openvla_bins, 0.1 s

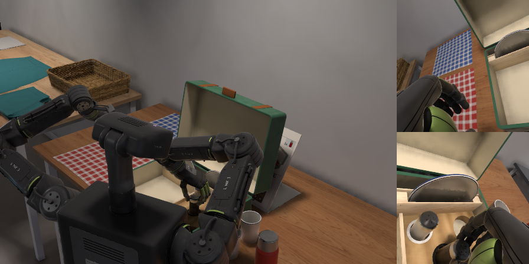R -13 221 1587, -2 88 47, 100 2 1, 26, tips 15 26 124, 21 68 125, 4 66 125, -13 61 121, -28 63 109. L -311 30 1628, -2 89 45, -44 40 -81, 31, tips 15 -24 124, 21 -69 126, 4 -70 125, -12 -71 122, -28 -72 109. Base. Camera 1021, 1 -89 -46

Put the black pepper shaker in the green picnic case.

128 130 129 128 128 128 28 128 128 128 128 128 128 128 128 128 128 128 128 128 128 128 128 128 128 128 128 128 82 128 128 128 128 128 128 128 128 128 128 128 128 128 128 128 128 128 128
